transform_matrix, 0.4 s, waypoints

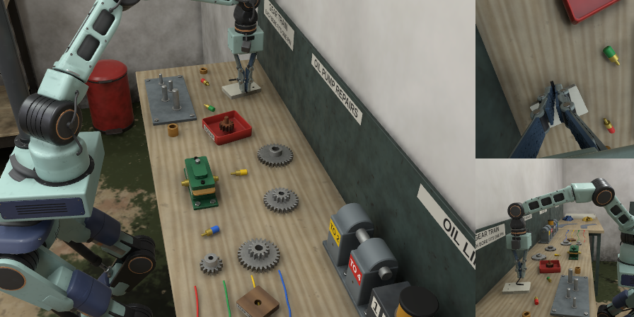R 522 356 50, 0 1 -100, -98 -20 0, 4. Base. Camera 387 -1051 814, 6 80 -60, 100 -8 0
matrix: 0.196 -0.981 -0.004 0.522 -0.981 -0.196 0.008 0.356 -0.009 0.002 -1.000 0.050; gripper: 0.004
base: 0.000 0.000 0.000

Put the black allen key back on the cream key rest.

matrix: 0.385 -0.923 -0.002 0.530 -0.923 -0.385 0.007 0.357 -0.007 -0.001 -1.000 0.032; gripper: 0.000
